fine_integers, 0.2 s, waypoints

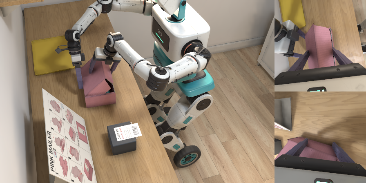R 589 -40 45, 6 37 -93, -12 -92 -38, 109. L 479 1 125, 25 -30 -92, -95 12 -30, 99. Base. Camera 747 1175 1199, -26 -65 -72, -93 37 1
58934,-4011,4513,-27501,1873,-444,10924,47901,77,12480,19863,-23535,6200,9945,0,0,0

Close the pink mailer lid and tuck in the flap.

58608,-3827,4359,-27539,1628,-322,10921,48992,-16,12367,19988,-23558,6643,9645,-6,-1,-2
